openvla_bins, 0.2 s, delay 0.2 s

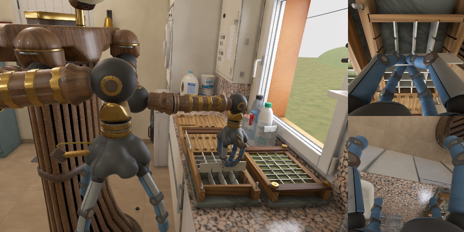R -120 200 515, -4 93 35, 45 -30 84, 195, tips 0 -110 179, 109 0 179, 0 109 179, -109 0 179. L 249 212 1052, -4 93 35, -65 25 -72, 7, tips 0 13 178, 12 0 178, -1 -14 178, -13 0 179. Base. Camera 697, 4 -93 -35

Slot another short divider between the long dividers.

128 128 128 128 128 128 255 128 128 128 128 128 128 128 128 128 128 128 128 128 130 129 126 129 132 0 128 128 128 128 128 128 128 128 128 128 128 128 128 128 128
